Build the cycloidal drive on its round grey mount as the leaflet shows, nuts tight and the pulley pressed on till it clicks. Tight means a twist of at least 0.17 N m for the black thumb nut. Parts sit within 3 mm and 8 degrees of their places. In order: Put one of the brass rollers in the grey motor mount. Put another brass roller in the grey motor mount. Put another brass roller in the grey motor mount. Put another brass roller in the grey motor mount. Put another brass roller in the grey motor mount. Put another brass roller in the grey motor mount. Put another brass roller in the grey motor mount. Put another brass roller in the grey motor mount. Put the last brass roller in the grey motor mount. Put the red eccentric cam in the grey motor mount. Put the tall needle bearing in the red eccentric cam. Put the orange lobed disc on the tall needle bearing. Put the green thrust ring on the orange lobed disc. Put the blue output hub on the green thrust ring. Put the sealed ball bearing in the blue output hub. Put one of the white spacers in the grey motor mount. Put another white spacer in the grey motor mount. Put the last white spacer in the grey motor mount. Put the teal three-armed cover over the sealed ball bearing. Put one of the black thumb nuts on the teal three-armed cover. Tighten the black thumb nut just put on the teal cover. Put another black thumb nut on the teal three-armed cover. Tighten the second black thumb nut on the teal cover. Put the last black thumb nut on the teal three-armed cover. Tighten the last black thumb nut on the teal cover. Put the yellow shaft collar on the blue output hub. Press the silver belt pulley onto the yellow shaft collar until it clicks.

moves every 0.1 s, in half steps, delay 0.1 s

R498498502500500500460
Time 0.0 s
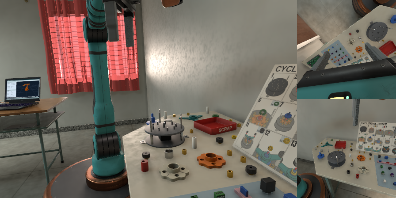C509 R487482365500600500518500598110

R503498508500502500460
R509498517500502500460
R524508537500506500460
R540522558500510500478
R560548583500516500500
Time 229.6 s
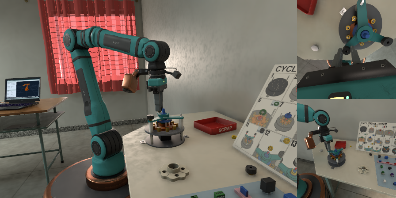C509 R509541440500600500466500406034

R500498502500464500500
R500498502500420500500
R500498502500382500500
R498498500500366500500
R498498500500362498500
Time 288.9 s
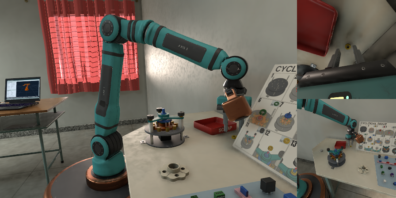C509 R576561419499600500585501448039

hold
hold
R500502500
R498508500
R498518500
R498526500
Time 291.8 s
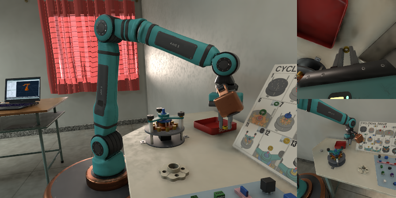C509 R564553419500600501588500453018

R358398513498476500500
R350406515498474500500
R348422515500474502500
R350438515500474502500
R358456513500476502500
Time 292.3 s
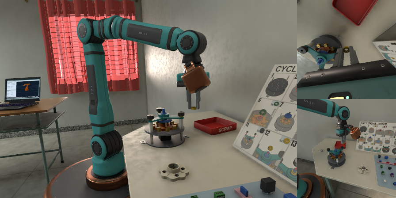C509 R534534422501600500595499469018

R372472511500480502500
R396486509498486502500
R422498507498490502500
R450508506
R472514503500496500500
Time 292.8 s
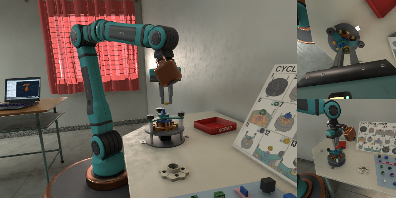C509 R514532424500600500598500479018

R488512502
hold
hold
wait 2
R498500500502500500500
R499502496506500501500
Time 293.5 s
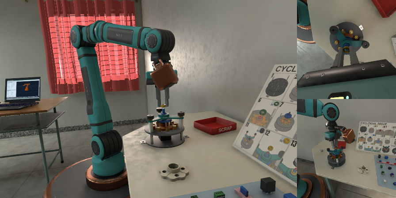C509 R512533424500600500598500480018

R499504494511500502500
R499506494514500502500
R499506496512500502500
R498506498
R498506500
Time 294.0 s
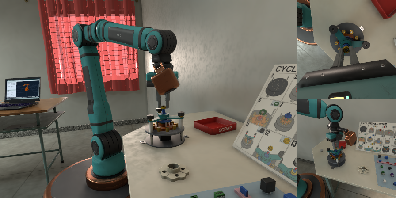C509 R513535423499600508598503480018

R497502505
R497502509
R498502511
R498502511496500499500
R497504507488500498500
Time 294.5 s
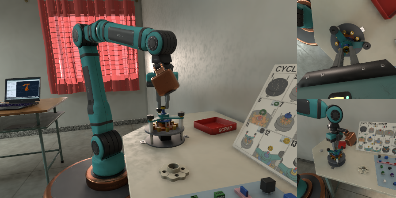C509 R512535423499600508598503480018

R499506504483500497500
R498510500
R500514498494500499500
R499510496
R500510498
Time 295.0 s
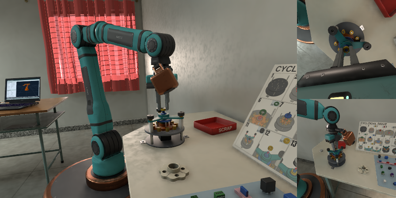C509 R512537423500600500598500480018

R498510500
R498512500
hold
hold
hold
